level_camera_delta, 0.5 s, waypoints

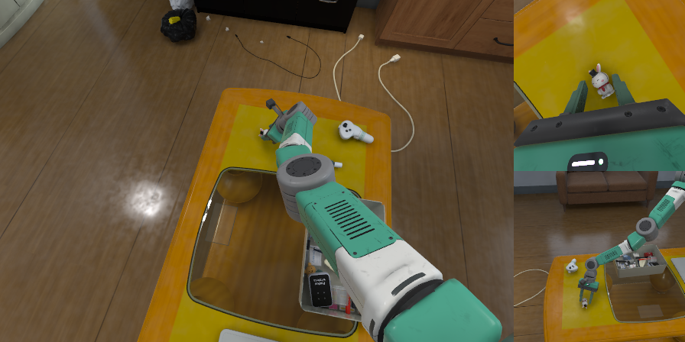R 43 814 525, -39 86 33, 55 -8 83, 46. Base. Camera 851, 0 91 41, 100 0 0

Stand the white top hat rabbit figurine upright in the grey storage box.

R494516506501501500496 B500500500
